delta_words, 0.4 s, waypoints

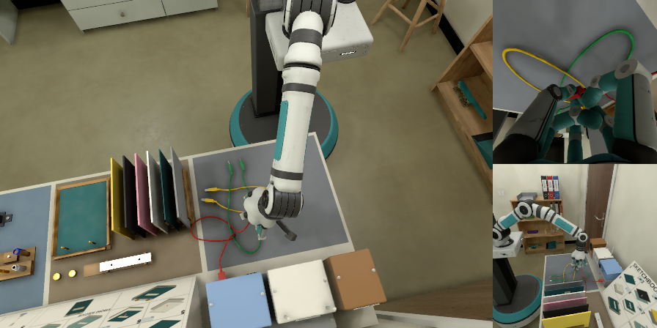R -9 868 236, -25 95 17, -95 -27 16, 7, tips 0 -10 148, 26 -8 108, 6 10 147, -6 10 147, 20 6 93. Base. Camera 927, -3 91 40, 100 4 0

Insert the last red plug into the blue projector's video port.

R left 38 up 15 away 3 tipaway 8 ccw 23 tipleft 8 close 7t500519489i500500500m492487492r508487492l500500500 B500500500
